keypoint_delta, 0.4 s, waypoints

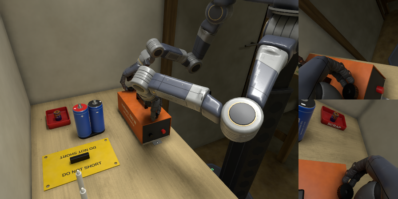R -80 483 915, 1 100 0, -100 1 10, 31, tips 15 23 125, 24 69 126, 6 69 125, -10 43 56, -22 42 51. L 36 483 685, 0 100 -1, -27 -1 -96, 30, tips 15 -24 124, 24 -69 125, 6 -70 125, -10 -43 56, -22 -42 51. Base. Camera 611, 1 51 86, 100 -3 0

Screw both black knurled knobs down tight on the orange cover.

R501500499485501547510500456t500498500i500502500m500502500r500499503l500499503 L500499499547500506454500497t500503500i500499500m500498500r500502504l500502503 B500500500
